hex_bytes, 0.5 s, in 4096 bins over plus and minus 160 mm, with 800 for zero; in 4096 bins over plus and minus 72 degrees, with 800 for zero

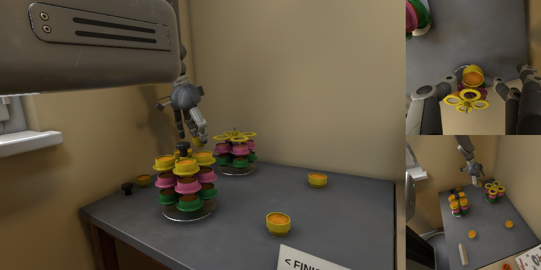R -28 175 795, 24 97 10, -38 0 92, 43, tips 0 -35 176, 30 98 175, 0 31 178, -30 97 175. Camera 324, -2 22 98, 100 8 0

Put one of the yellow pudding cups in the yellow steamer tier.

4717C56FF800800800D138008008008007F4808800800800800800800
